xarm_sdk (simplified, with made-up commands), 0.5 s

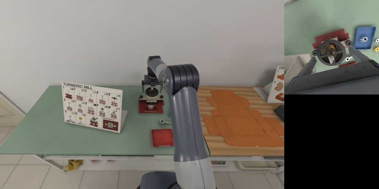R 644 159 189, 0 0 -100, 10 -100 0, 110. Base. Camera 23 163 780, 70 7 -71, 11 -99 0
arm.set_servo_cartesian([643.6, 159.3, 189.0, -180.0, -0.1, 5.7])
arm.set_gripper_position(850)
base.move(0.0, 0.0, 0.0)

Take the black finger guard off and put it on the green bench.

arm.set_servo_cartesian([643.6, 159.7, 179.9, -180.0, -0.1, 5.7])
arm.set_gripper_position(610)
base.move(0.0, 0.1, 0.0)
